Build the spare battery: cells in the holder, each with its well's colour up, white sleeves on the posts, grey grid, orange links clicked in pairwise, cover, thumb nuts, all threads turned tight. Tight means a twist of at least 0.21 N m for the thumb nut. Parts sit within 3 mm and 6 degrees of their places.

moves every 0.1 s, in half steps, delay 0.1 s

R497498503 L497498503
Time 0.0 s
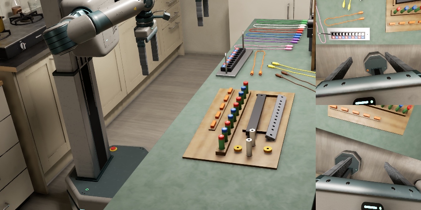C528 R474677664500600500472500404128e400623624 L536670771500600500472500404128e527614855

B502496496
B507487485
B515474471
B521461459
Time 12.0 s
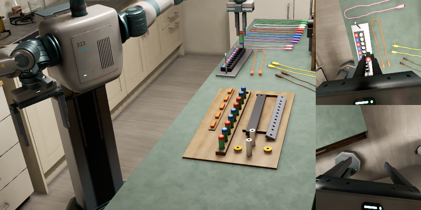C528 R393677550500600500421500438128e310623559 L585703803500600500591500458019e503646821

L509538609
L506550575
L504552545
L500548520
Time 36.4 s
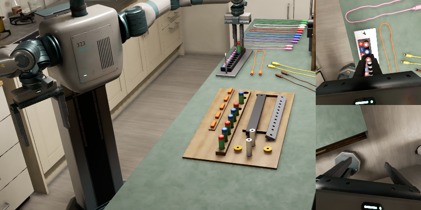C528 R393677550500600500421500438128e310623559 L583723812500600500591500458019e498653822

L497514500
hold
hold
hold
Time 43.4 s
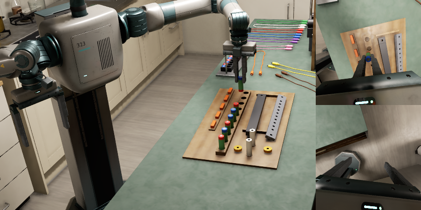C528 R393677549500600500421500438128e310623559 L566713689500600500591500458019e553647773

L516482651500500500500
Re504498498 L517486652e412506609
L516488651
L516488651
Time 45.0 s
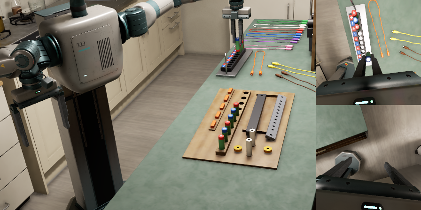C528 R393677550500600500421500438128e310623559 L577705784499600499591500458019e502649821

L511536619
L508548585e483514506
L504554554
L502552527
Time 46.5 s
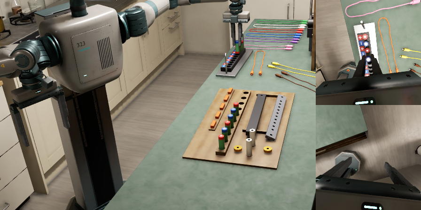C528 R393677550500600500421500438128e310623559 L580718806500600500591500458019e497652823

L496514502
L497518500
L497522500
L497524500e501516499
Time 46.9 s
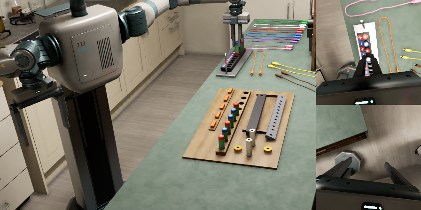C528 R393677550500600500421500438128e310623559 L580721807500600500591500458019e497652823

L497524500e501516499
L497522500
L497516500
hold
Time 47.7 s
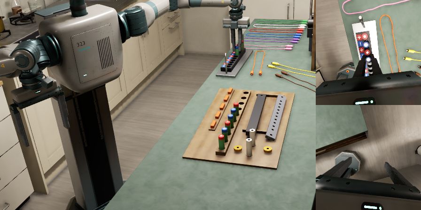C528 R393677550500600500421500438128e310623559 L580726806500600500591500458019e497654823

hold
hold
L497494500
L497482500
L497464500
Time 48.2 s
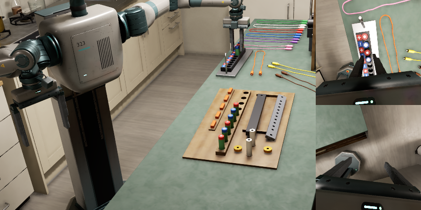C528 R393677550500600500421500438128e310623559 L580726806500600500591500458034e497654823

L497440500
L497420494e499478501
L492412476e503480500
L489416451
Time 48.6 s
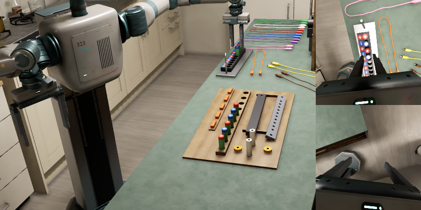C528 R393677550500600500421500438128e310623559 L580719806500600500591500458034e497652823

L484430415
L479446386
L476466363e532492487
L473480355e538498484
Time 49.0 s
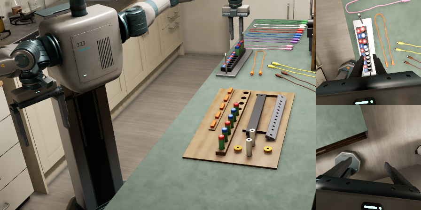C528 R393677550500600500421500438128e310623559 L578707795500600500591500458034e498649823

L471490351e545506479
L471494351
L473496349
L473496349
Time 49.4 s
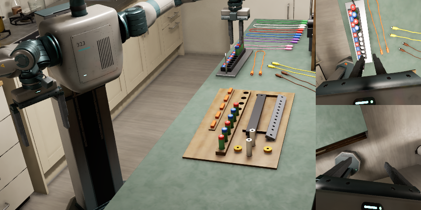C528 R393677549500600500421500438128e310623559 L574704772500600501591500458034e505648820

L473496346e580496454
L471496348e585500443
L471496348e591500437
L473496349e595496430
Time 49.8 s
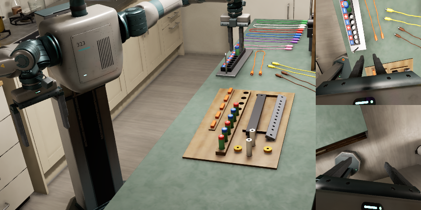C528 R393677550500600500421500438128e310623559 L571704748500600500591500458034e517647813

L473496349e596494420
L473496349
L473496349
L471496348
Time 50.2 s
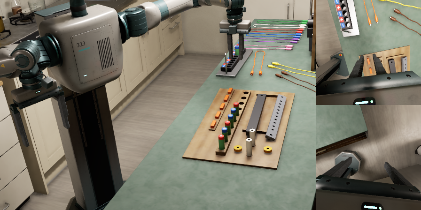C528 R393677550500600500421500438128e310623559 L567704724500600500591500458034e532647801

L471496348
L471496348
L473496349
L473496349
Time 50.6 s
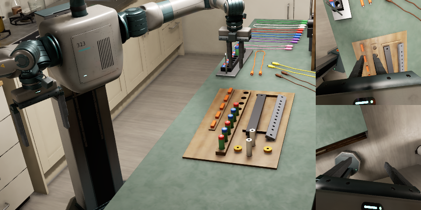C528 R393677549500600500421500438128e310623559 L563704700500600500591500458034e547646783

L473498349e566494356
L473502349e559494352
L473514355e549496353
L474526362e538500362
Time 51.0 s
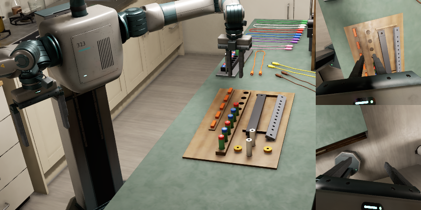C528 R393677549500600500421500438128e310623559 L559704676499600500591501458034e558645760

L479546389
L484558418
L490560452
L494554478
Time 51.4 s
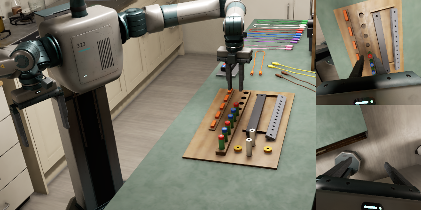C528 R393677549500600500421500438128e310623559 L556710657500600501591501458034e564646741

L497536494
hold
L499506501
hold
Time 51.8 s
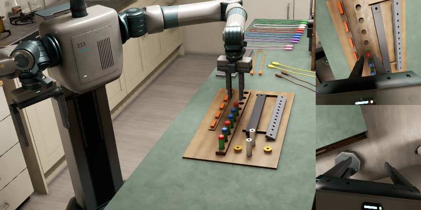C528 R393677550500600500421500438128e310623559 L555717654500600500591500458034e564649738

hold
hold
L500510503
L500524503
L500542503
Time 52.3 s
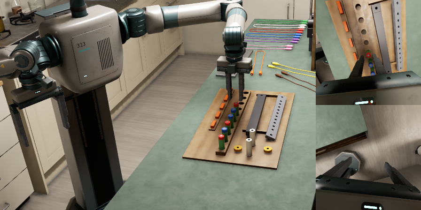C528 R393677549500600500421500438128e310623559 L555717654500600500591500458034e564649739

L499550501
L499548501
L499538501
L499524501
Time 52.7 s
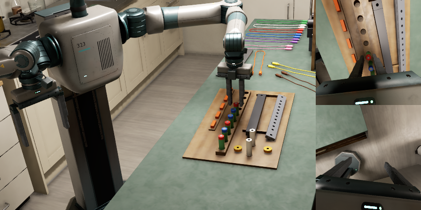C528 R393677549500600500421500438128e310623559 L555724654500600500591500458034e564652738

hold
hold
L499498501500500500465
L499498501
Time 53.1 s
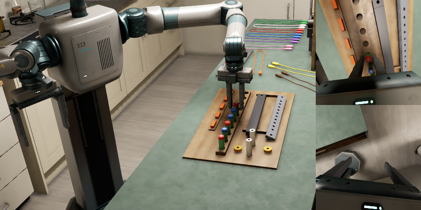C528 R393677549500600500421500438128e310623559 L555727654500600500591500458034e564653738

hold
hold
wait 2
L499484501
L500466503
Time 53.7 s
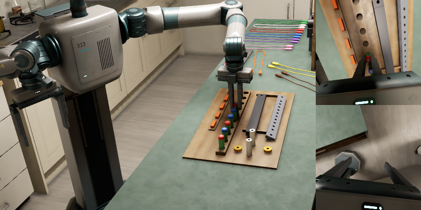C528 R393677549500600500421500438128e310623559 L555727654500600500591500458019e564653738

L500442508
L502426521
L505422549
L510426582
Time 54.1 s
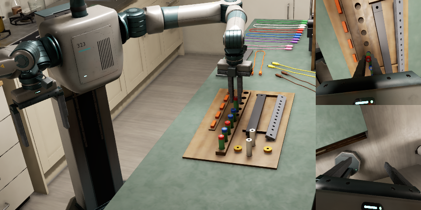C528 R393677549500600500421500438128e310623559 L555719655500600500591500458019e564651740

L515442614
L519458634
L519472645
L520480649
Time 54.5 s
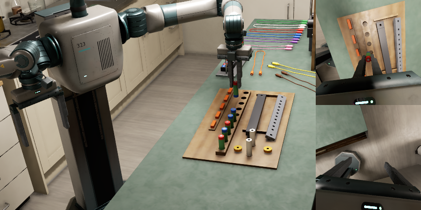C528 R393677550500600500421500438128e310623559 L558710672500600499591500458019e560647755

L520486649
L520488649
L520490649
L522488651
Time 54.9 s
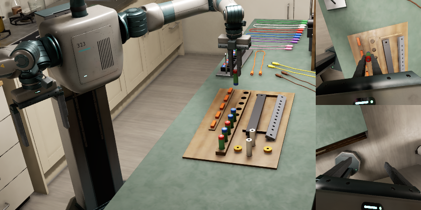C528 R393677550500600500421500438128e310623559 L562708696500600499591500458019e550647777

L520488652
Re501498499 L520488652e406502607
L519488651e405506597
L520490649e404508588
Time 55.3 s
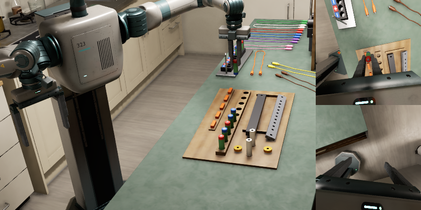C528 R393677550500600500421500438128e310623559 L565706719500600499591500458019e536646797

L520490649e406506578
L520490649e408504570
L519488651e412502563
L519488651e415504554
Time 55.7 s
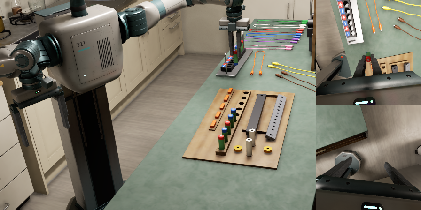C528 R393677550500600500421500438128e310623559 L568705740499600499591500458019e521647810

L519488651e423502546
L520488649e430502538
L522490651e434500534
L522492651e438500530
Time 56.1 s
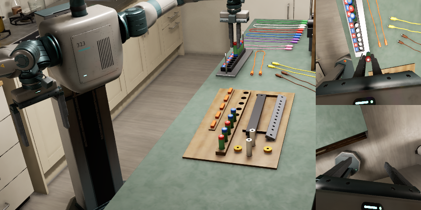C528 R393677550500600500421500438128e310623559 L572704766499600499591500458019e508647818

L520500649e451500522
L517510644e454502519
L515528626e464504515
L512544603e475512509
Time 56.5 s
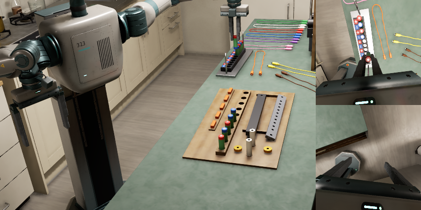C528 R393677550500600500421500438128e310623559 L576704789499600499591500458019e499648822

L507558568
L504560537
L500556517
L499544507
